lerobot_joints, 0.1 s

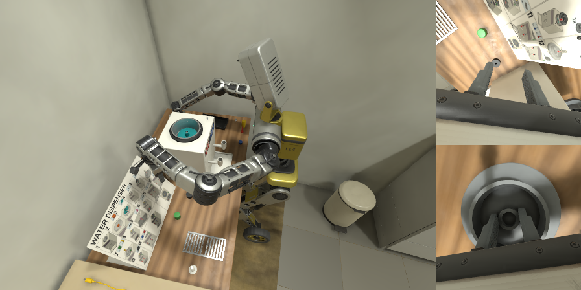R joints 88 17 -123 47 -85 64 -91, 620 -254 33, 16 -24 -96, -83 -56 0, 34. L joints 118 48 -112 82 -72 92 -104, 500 300 264, 0 0 -100, 72 -69 0, 50. Torso joints 352. Base. Camera 138 751 1066, 13 -64 -76, -98 -18 -1
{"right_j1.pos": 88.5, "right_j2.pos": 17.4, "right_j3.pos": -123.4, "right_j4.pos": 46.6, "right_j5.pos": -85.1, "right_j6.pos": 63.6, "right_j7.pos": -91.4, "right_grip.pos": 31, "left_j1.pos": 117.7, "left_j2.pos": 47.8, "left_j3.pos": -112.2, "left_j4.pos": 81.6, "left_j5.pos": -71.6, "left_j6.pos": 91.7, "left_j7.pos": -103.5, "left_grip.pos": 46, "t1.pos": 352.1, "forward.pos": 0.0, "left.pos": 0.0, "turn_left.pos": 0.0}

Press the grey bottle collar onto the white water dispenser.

{"right_j1.pos": 92.2, "right_j2.pos": 19.3, "right_j3.pos": -123.2, "right_j4.pos": 50.5, "right_j5.pos": -85.3, "right_j6.pos": 65.7, "right_j7.pos": -90.2, "right_grip.pos": 0, "left_j1.pos": 117.7, "left_j2.pos": 47.9, "left_j3.pos": -112.2, "left_j4.pos": 81.7, "left_j5.pos": -71.6, "left_j6.pos": 91.7, "left_j7.pos": -103.5, "left_grip.pos": 46, "t1.pos": 352.2, "forward.pos": 0.0, "left.pos": 0.0, "turn_left.pos": 0.0}
